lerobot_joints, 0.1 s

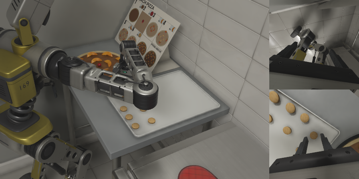R joints 83 87 -78 135 98 -100 34, 264 -323 911, -14 -3 -99, -26 97 1, 43. L joints -23 17 -11 132 26 -103 59, 212 164 682, -6 -23 -97, 59 -79 16, 110. Torso joints 345. Base. Camera -603 -869 1722, 68 39 -62, 52 -85 4
{"right_j1.pos": 82.5, "right_j2.pos": 86.8, "right_j3.pos": -77.6, "right_j4.pos": 135.2, "right_j5.pos": 97.9, "right_j6.pos": -100.2, "right_j7.pos": 34.1, "right_grip.pos": 39, "left_j1.pos": -23.1, "left_j2.pos": 17.1, "left_j3.pos": -11.0, "left_j4.pos": 131.9, "left_j5.pos": 25.6, "left_j6.pos": -103.0, "left_j7.pos": 59.4, "left_grip.pos": 100, "t1.pos": 344.7, "forward.pos": 0.0, "left.pos": 0.0, "turn_left.pos": 0.0}

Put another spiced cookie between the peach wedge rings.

{"right_j1.pos": 81.7, "right_j2.pos": 87.0, "right_j3.pos": -78.3, "right_j4.pos": 135.3, "right_j5.pos": 96.6, "right_j6.pos": -99.3, "right_j7.pos": 33.8, "right_grip.pos": 39, "left_j1.pos": -23.1, "left_j2.pos": 17.1, "left_j3.pos": -11.1, "left_j4.pos": 131.8, "left_j5.pos": 25.6, "left_j6.pos": -103.1, "left_j7.pos": 59.4, "left_grip.pos": 100, "t1.pos": 344.7, "forward.pos": -0.2, "left.pos": 0.0, "turn_left.pos": 0.0}
